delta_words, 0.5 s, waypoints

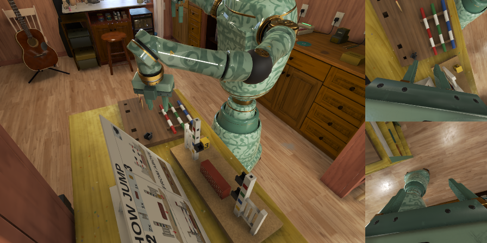R -31 273 1147, 0 100 0, -32 0 95, 110. L -81 390 527, 4 98 21, 98 0 -18, 40. Base. Camera 559, 0 65 76, 100 1 0

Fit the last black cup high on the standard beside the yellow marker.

R right 0 tipaway 0 L left 55 down 87 near 4 tipnear 2 cw 19 tipleft 1 B500500500
